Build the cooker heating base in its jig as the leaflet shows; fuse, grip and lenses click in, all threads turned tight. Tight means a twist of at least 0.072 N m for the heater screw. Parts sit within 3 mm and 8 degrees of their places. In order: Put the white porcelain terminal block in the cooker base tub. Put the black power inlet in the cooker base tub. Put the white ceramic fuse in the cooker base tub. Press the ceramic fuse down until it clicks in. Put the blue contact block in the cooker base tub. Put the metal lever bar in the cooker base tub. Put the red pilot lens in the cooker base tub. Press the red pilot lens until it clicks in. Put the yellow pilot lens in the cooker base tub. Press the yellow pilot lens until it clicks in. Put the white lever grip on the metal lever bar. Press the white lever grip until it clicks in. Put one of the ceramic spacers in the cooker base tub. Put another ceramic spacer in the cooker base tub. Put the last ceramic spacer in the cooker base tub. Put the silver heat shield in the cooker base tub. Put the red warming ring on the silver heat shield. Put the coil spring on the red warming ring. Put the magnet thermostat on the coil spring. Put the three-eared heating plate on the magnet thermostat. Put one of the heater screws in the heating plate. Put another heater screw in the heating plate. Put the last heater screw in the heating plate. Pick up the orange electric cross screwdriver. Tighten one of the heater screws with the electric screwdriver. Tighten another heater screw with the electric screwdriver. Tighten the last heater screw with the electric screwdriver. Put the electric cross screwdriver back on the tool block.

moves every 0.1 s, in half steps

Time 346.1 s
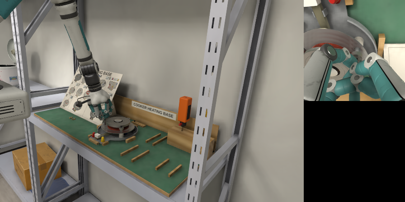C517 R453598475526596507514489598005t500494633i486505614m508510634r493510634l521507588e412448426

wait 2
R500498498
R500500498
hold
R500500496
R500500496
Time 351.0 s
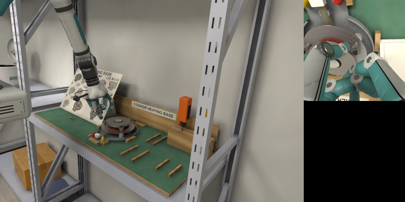C517 R450591474526596507514489598052t500476650i486504613m523531647r477532646l522507588e409444422

Rt500507499
Rt500508499
Rt500509498
Rt500497499i512496516m502503498r498502498l487496531
Rt500478494i567478540m500500494r500499494l437480563
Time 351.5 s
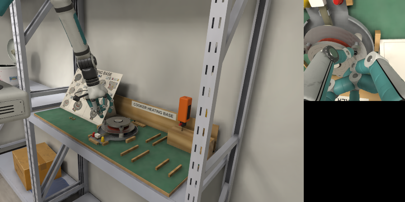C517 R450591474526596507514489598049t500482648i493501625m523532645r477532645l519506602e409444422

Rt500480488i625460512m498497490r502496490l374459543
Rt500490485m496494488r505494488l376460511
Rt500500490m495493492r505493492
Rt500505495m494492496r506492496
Rt500506499m494491499r506491499
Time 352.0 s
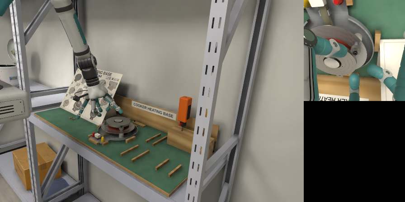C517 R450591474526596507514489598041t500471633i611464631m516522633r484522633l389464631e409444422

Rt500505500m494491500r507491500
Rt500505500m497496500r503496500
Rt500505500m496496500r503496500
Rt500506500m497496500r502496500
Rt500505500r502497500
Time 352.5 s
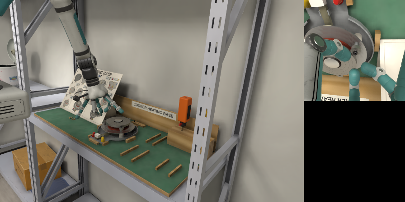C517 R450591474526596507514489598022t500479633i612463630m510514633r489514633l388464629e409444422

Rt500505500
Rt500502498m498498498r502498498
Rt500505496i498501502m497496496r504495496l504501503
Rt500501500i500500499m500500499r500499500l500500499
Rt500501502m501501501r499501501
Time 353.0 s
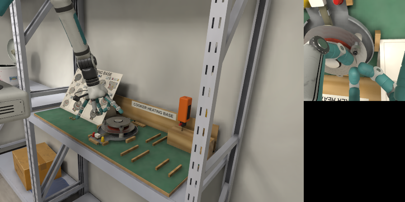C517 R450591474526596507514489598013t500484631i611464630m508511631r492511631l389464631e409444422

Rl497499498
Ri501500499l499500500
Ri493502506l512504509
Ri482506513l519506514
Ri481506513l512504509
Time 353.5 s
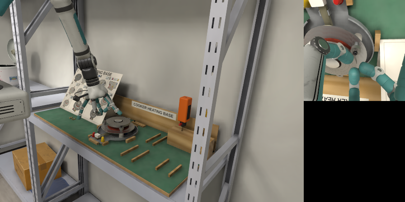C517 R450591474526596507514489598016t500484633i601467638m509513632r491513632l402469642e409444422

Ri480507512l520506511
Ri479507509l521507510
Ri479507508l522507509
Ri478507506l522507506
Ri478507504l523507505
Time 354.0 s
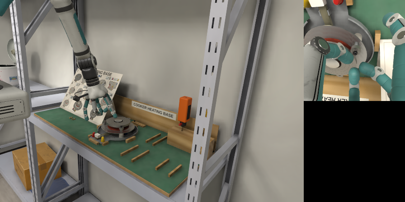C517 R450591474526596507514489598016t500484633i570477651m509513632r491513632l434479655e409444422

Ri481506502l523507503
Ri485505500l523507501
Ri489503499l523508499
Ri491503498l523508497
Ri493502498l523507495
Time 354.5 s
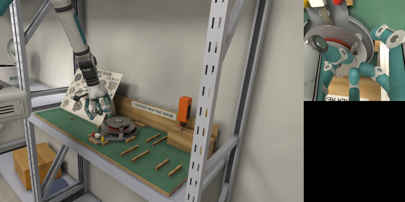C517 R450591474526596507514489598015t500484633i549484650m509513632r491513632l469490656e409444422

R510488502500488500500i493502497l522507494
R524470509498468500500i494502497l521507492
R535454516498454500500i495502497l521507490
R541446522498450500500l520507489
R545440524496450498500l519506487
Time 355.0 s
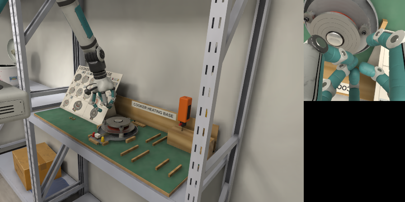C517 R458581479522597513480491598016t500484633i541487646m509513632r491513632l501501643e410442417

R549438524496450498500l514504489
R553434526498448498500l509503491
R555430528498444496500l507503492
R557426531498440494500l507503492
R561424531500436492500l506503492
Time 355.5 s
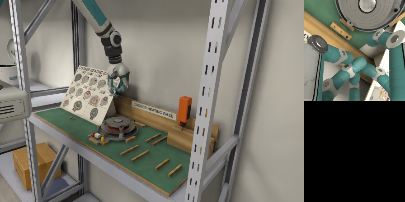C517 R473562487517596521434495575017t500484633i541487646m510515633r491513632l513502632e412439411

R551436524502442492500l505503492
R535456516502454492500l504503493
R518476509500470494500l503503493
R506492500500488498500l502502493
R500498498l502502494
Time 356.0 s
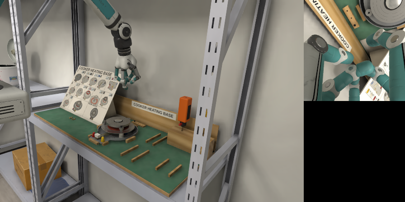C517 R479555491514595527415497553016t500484633i541487646m509513633r491513632l519506620e414440410

Rl501501493
Rl501501493
Rl501500493
Rl501500493
R498498496l501500493
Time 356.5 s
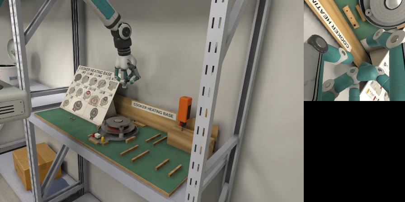C517 R479555491514595527415497553016t500484633i541487646m509513633r491513632l521507609e414440410

Rl500500493
Rl500500493
Rl500500493
Rl500500493
Ri490503501l499500493
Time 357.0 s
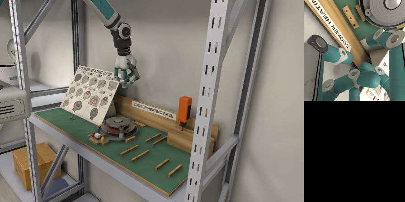C517 R479555491514595527415497553016t500484633i541487646m509513633r491513632l521507598e414439410

Ri491503502l499500494
Ri482506495
Ri481506492
Ri481506491
Ri482506490
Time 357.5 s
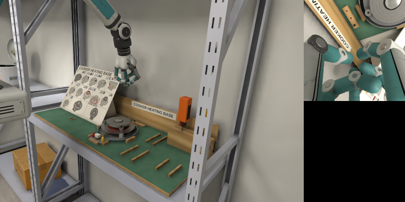C517 R479555491514595527415497553016t500484633i516495640m509513633r491513632l520507593e414439410

Ri483505488
Ri484505487
Ri486505486
Ri487504485
Ri488504484
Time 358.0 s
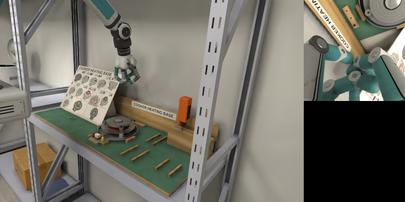C517 R479555491514595527415497553016t500485634i493502620m509513633r490513633l520507593e414439410

Rt500499499i490504484
Ri491503483
R504506504i491503483
R515528527i491503483
R522558543i492502483
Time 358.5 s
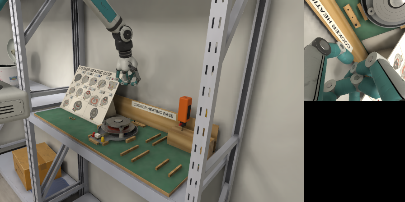C517 R481559495514595527415497553016t500484632i487505612m509513633r490513632l521507588e416442412

R518592537i492502483
R511612521
R508620510
R506620508
R509612516
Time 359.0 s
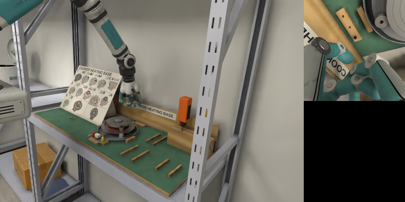C517 R484590501513596526415497553016t500484632i487506611m509513633r490513632l522507587e427457427

R511596521
R509574518
R506550510
R502522502
hold
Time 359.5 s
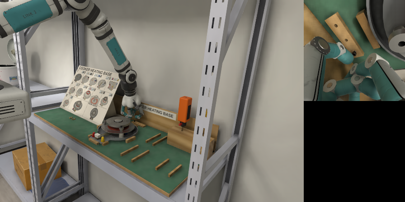C517 R486605505514595527415497553016t500484632i487506611m509513633r490513632l522507587e433470435

R500496498
hold
hold
R504510502i496500494l499499504
R506522506i498500497
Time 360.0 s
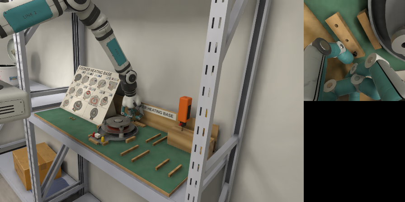C517 R487606505514595527415497553017t500484632i487505612m509513633r490513632l522507587e433471435

R504524504
R502518502500498500500i498500497
R502512502
R502510500
R502508500i498500497
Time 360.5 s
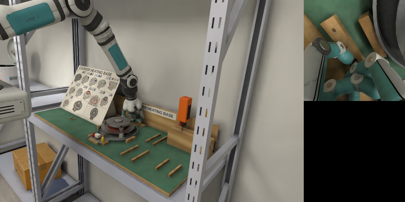C517 R487611507514595527415497552016t500484632i487505613m509513633r490513632l522507587e435475437

R502506500
R500504500
R498504498
hold
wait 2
R502498496m501501501
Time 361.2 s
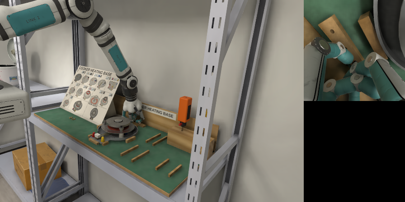C517 R487612507514595527415497552016t500484632i487504613m509512632r490513632l522507587e435476438

R504498496
hold
hold
hold
Rt500502501m499498500r501499500
hold
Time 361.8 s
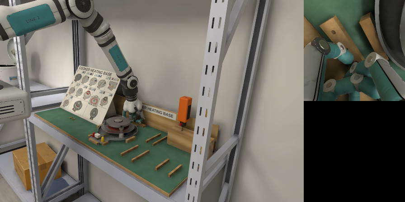C517 R488612507513595527415497552015t500485633i487504613m509513632r491513632l522507587e435476437

Rt500502501r501499500
Rt500504498r501499500
Rt500505497r501499500
Rt500504498r501499500
Rm500499500r501499500
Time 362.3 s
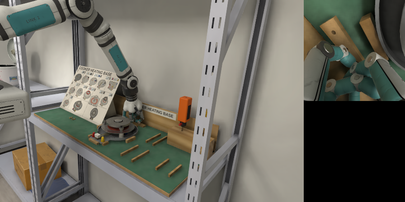C517 R488612507514595527415497552009t500490631i487504613m508512632r492511632l522507587e435477437

R500498496r501499500
Rr501499500
Rm500499500r501499500
Rr501498500
hold
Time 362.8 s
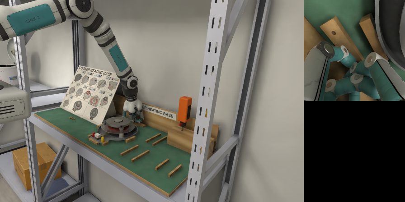C517 R488612507514595527415497552007t500490631i487504613m508511632r493510633l522507587e436476437

hold
Rt500501499
Rt500502499r501499500
Rt500502499
Rt500502499
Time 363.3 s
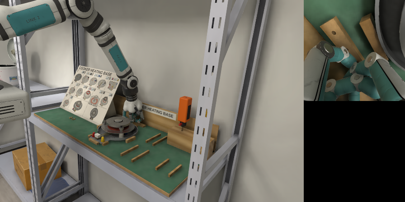C517 R488612507514595527415497552006t500491631i487504613m508510632r493509633l522507587e435476437

hold
Rr501498499
hold
hold
hold
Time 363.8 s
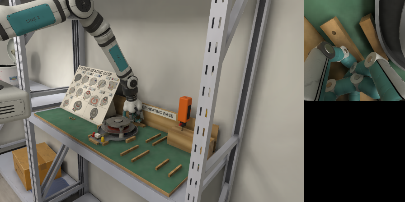C517 R488612507514595527415497552006t500491631i487504613m508510632r493509633l522507587e435476437

hold
hold
R500498498
R500496498
R500492498
R500490498
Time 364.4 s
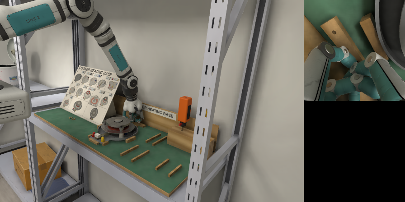C517 R488611507514595527415497552006t500492631i487504613m508511632r493509633l522507587e435476437

R500490498
R500490496
R500490496
R500490498
R500488498
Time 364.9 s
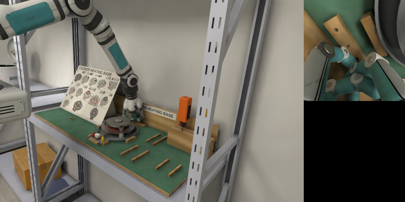C517 R488609506514595527415497552006t500492631i487504613m508511632r493509633l522507587e435475436

R498486496
R496482492
R496480492
R498484494
hold
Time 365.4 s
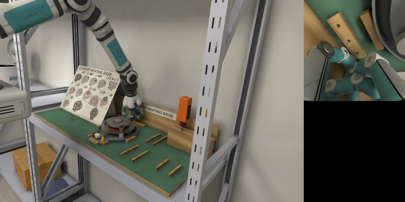C517 R487605505514595527415497552006t500492631i487504613m508511632r493509633l522507587e434471435

Rm500499500
hold
R500494496
R498470492496502500500m499499500
R495446486492502498500
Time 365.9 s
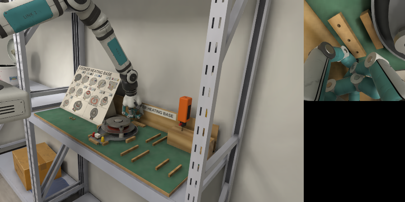C517 R487603505514596526415498553006t500491631i487504613m508510632r493509633l522507587e433470434

R487436467480502493500
R478438445468504489500
R477452433461506484500
R475478427457506482500
R483506439463506484500
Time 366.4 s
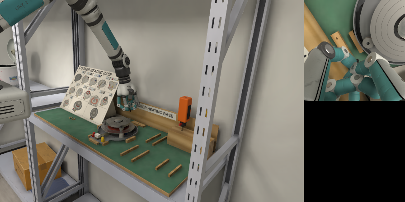C517 R482591490524597498418522553005t500492631i487504613m508510633r493509633l522507587e424459432

R491526468478504489500
R499528488
R500514496
R500502496498500500500
hold
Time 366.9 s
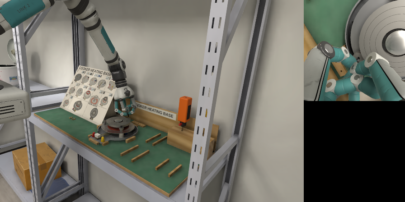C517 R481595486529595487420531552005t500492631i487504613m508510632r493508633l522507587e424462435

hold
R500500496
R502502494
R502502494
Rm499499500
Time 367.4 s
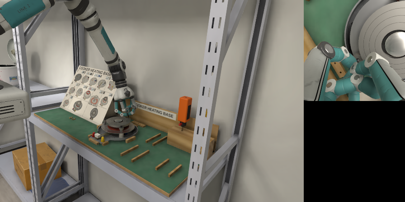C517 R481596486529595487420531552005t500492631i487504613m508510632r493508633l522507587e424463435

R500500496
hold
R500498496502500500500
hold
R500498498
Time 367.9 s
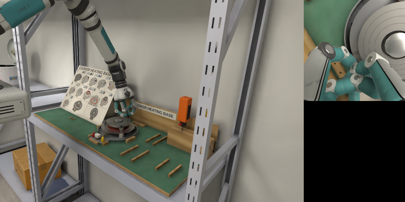C517 R481596486529595488420531552005t500492631i487504613m508510633r493508633l522507587e424462435

hold
hold
R500500498
hold
R500500500
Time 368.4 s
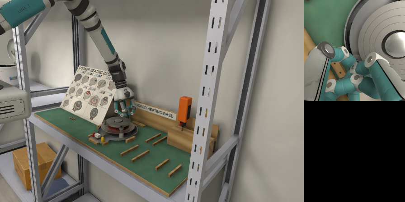C517 R481596486529595488420531552005t500492631i487504613m508510633r493508633l522507587e424463435

R500500500
hold
hold
R500500496
hold
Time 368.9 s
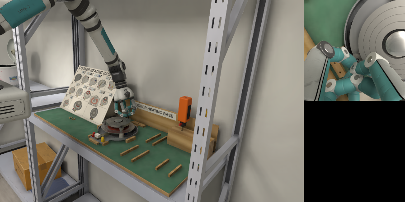C517 R481597486529595488420531552005t500492631i487504613m508510633r493508633l522507587e424463435

R500500496
R502500498
R502502498
hold
hold
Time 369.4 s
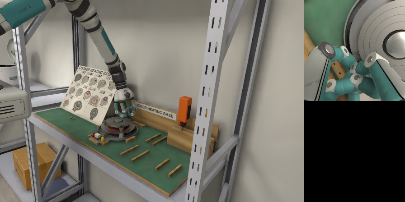C517 R481597486529595488420531552005t500491631i487504613m508510633r493508633l522507587e424464436

hold
R498498498
hold
R498498498
hold
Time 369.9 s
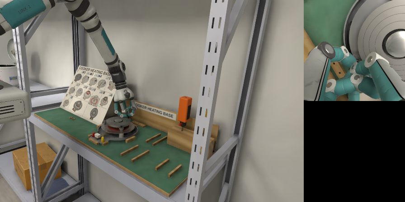C517 R481597486529595488420531552005t500492631i487504613m508510633r493508633l522507587e424463436

hold
R500500498
hold
R500500496
hold
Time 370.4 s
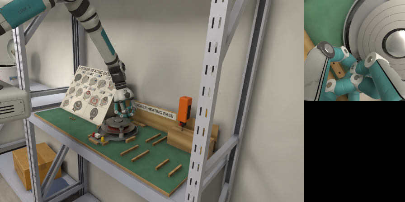C517 R481598486529595488420531552005t500491631i487504613m508509633r493508633l522507587e424464436

hold
hold
hold
hold
Rt500498499m501501500r499501500
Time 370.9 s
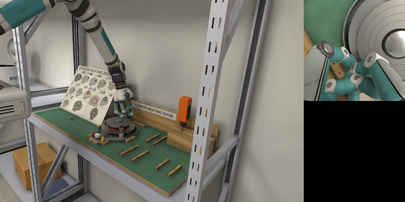C517 R481598486529595488420531552005t500491631i487504613m507510633r493508633l522507587e424464436

Rt500498501
Rt500498500m502503502r499503502
Rt500498500m501503502r499504502
Rt500498500m501503502r499503502
Rt500498500m501503502r498503502
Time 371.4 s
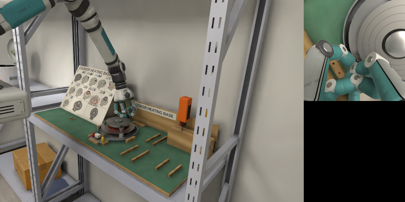C517 R481597486529595488420531552010t500488631i487504613m508510633r492512635l522507587e424464436

Rt500498500m501503502r498503502
Rt500498500m501503502r498503502
Rt500498500m501503502r498503502
Rt500498500m501503502r498503502
Rt500498500r498503502
Rt500498500m502503502r498503502
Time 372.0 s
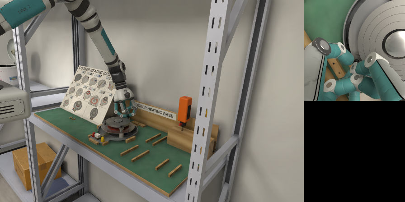C517 R481597486528595488420531552017t500484631i487504613m508511634r488516638l522507587e424464436

Rt500494500i496501493m504506504r496505502l498500506
R500500498t500494501r496505502
Rt500493501m504506504r496505501
Rt500494502i496501493m504506504r496505501
R498498498m504507504r496505501
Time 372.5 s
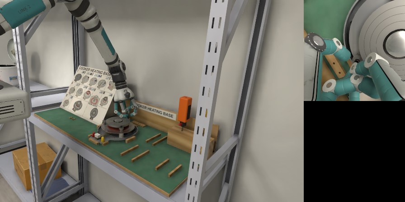C517 R481597486528595488420531552030t500476632i487505613m510513635r483523640l521507587e424463436

R498496498r496505501
R498496498t500499501m504507504r496505501
R496490498m504507504r496505501
R494482500t500499501m504507504r496505501
R490470502t500499502m505506504
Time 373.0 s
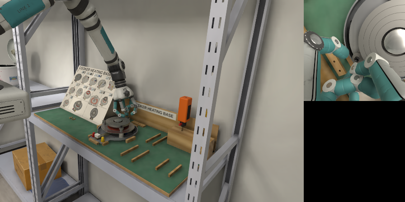C517 R480595487529595488420531552044t500473634i486505613m514521640r477530642l521507588e423462435

R490462502t500499502m505506503r500501502
R494472500t500499502m505506503r502498501
Rt500499502m505506503r503497501
R500498498t500498502m503504502r502498501
Rt500498502m502503502
